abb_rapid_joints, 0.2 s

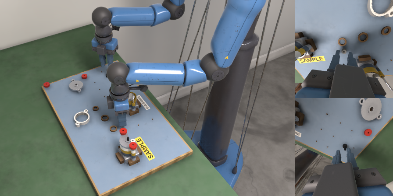R joints 1 -10 115 1 -105 -44, 370 -219 95, 0 1 -100, 68 -73 -1, 22. L joints -23 6 91 0 -97 4, 441 64 56, 0 0 -100, -31 -95 0, 27. Torso joints 832. Base. Camera 779 864 1004, -35 -63 -70, -87 49 0
T_ROB_R: MoveAbsJ [1.0,-9.9,114.8,0.7,-105.1,-43.7], vmax, fine, tool0;
T_ROB_R: g_MoveTo 21.7;
T_ROB_L: MoveAbsJ [-22.8,5.7,91.2,-0.1,-97.0,4.5], vmax, fine, tool0;
T_ROB_L: g_MoveTo 27.2;
Set_torso [831.8];
Set_base [0.0,0.0,0.0];

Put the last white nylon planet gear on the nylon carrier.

T_ROB_R: MoveAbsJ [1.3,-10.2,113.3,0.0,-103.0,-43.2], vmax, fine, tool0;
T_ROB_L: MoveAbsJ [-22.8,5.5,91.3,-0.1,-96.9,4.4], vmax, fine, tool0;
